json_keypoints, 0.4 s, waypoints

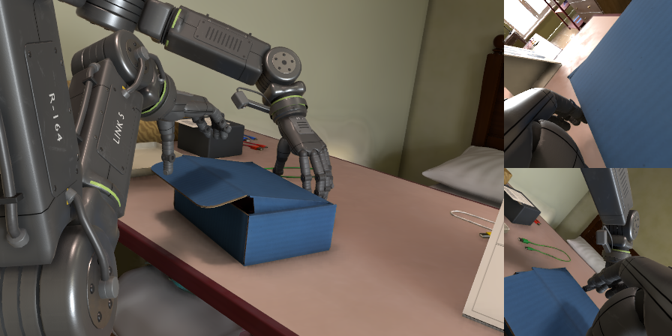R 402 21 934, 39 13 -91, 87 28 41, 81, tips 12 -11 103, 18 88 105, 3 90 105, -10 90 102, -23 87 86. L 590 -6 861, 0 0 -100, 8 100 0, 81, tips 13 11 103, 17 -81 106, 4 -89 106, -11 -90 102, -24 -88 86. Base. Camera -1 -614 1124, 61 74 -27, 79 -61 10
{"right": {"points": [355.0, 5.2, 1043.2, 357.9, 6.6, 913.1, 445.2, 34.9, 954.3], "thumb": [12.2, -10.9, 102.7], "index": [17.7, 88.2, 104.6], "middle": [3.3, 90.0, 104.8], "ring": [-10.4, 90.1, 102.2], "little": [-23.2, 86.8, 86.4]}, "left": {"points": [590.3, -5.9, 981.3, 594.5, 44.5, 861.4, 586.1, -55.7, 861.1], "thumb": [12.7, 11.0, 103.1], "index": [17.4, -81.1, 106.1], "middle": [3.7, -89.2, 105.6], "ring": [-10.6, -90.2, 101.9], "little": [-23.6, -87.9, 85.7]}, "base": [0.0, 0.0, 0.000]}

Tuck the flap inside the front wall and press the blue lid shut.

{"right": {"points": [355.3, 5.2, 1018.1, 361.4, 7.6, 888.2, 447.5, 35.4, 931.4], "thumb": [12.2, -10.8, 102.8], "index": [18.0, 89.3, 104.0], "middle": [3.0, 90.4, 105.0], "ring": [-10.3, 89.4, 102.3], "little": [-23.5, 87.5, 85.2]}, "left": {"points": [590.3, -5.7, 981.2, 594.5, 44.7, 861.3, 586.1, -55.5, 861.1], "thumb": [12.4, 11.5, 103.1], "index": [17.5, -79.6, 106.5], "middle": [3.8, -88.9, 105.4], "ring": [-10.6, -89.7, 102.0], "little": [-23.7, -87.8, 85.6]}}
